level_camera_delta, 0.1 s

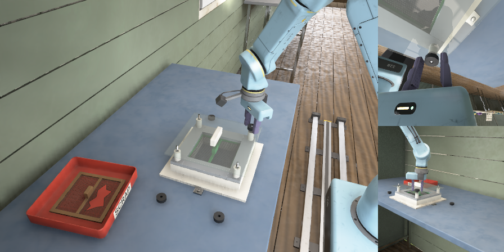R 181 488 702, 0 100 -1, -36 1 93, 35. Base. Camera 585, 0 58 81, 100 0 0

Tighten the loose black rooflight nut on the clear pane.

R493499495500441500500 B500500500
